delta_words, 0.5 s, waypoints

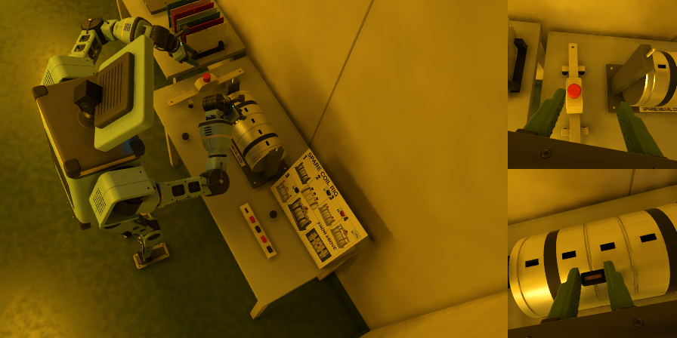R 95 1578 1018, 55 78 30, 49 -1 -87, 29. L -119 1497 1242, 61 77 21, 32 0 -95, 65. Base. Camera 1826, 8 90 43, 100 -9 0

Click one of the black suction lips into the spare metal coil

R right 4 down 2 away 40 tipaway 0 close 29 L right 0 tipaway 0 B500500500
